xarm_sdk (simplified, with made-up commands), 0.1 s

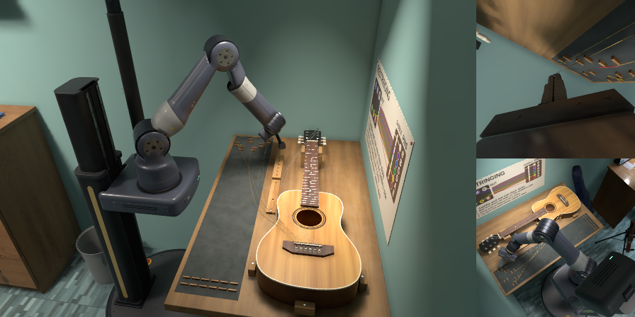R 419 393 66, -14 78 -62, -67 -53 -52, 1. Base. Camera 569 -975 816, -18 82 -54, 98 19 -4
arm.set_servo_cartesian([418.5, 393.0, 65.9, -140.1, 36.6, -25.4])
arm.set_gripper_position(5)
base.move(0.0, 0.0, 0.0)

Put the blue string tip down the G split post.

arm.set_servo_cartesian([441.7, 396.2, 74.0, -138.4, 27.5, -14.5])
arm.set_gripper_position(4)
